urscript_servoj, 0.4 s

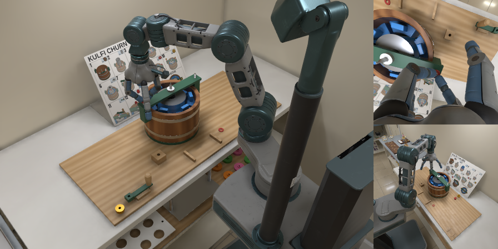R joints 16 -52 17 83 -1 80 -31, 542 188 219, 0 0 -100, 38 92 0, 3, tips 0 -11 152, 97 0 156, 0 11 153, -97 0 156. Torso joints 582. Base. Camera -372 686 1039, 59 -44 -68, -60 -80 0
servoj([0.2819, -0.9033, 0.2904, 1.4533, -0.0213, 1.3975, -0.5377])
rq_move(250)
set_thumb([0.000, -0.011, 0.152])
set_index([0.097, 0.000, 0.156])
set_middle([0.000, 0.011, 0.153])
set_ring([-0.097, 0.000, 0.156])
set_torso([0.582])
set_base([0.000, 0.000, 0.0000])

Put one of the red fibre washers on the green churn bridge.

rq_move(229)
set_thumb([0.000, -0.024, 0.157])
set_index([0.117, 0.000, 0.144])
set_middle([0.000, 0.024, 0.157])
set_ring([-0.117, 0.000, 0.144])
set_base([0.000, 0.000, 0.0002])
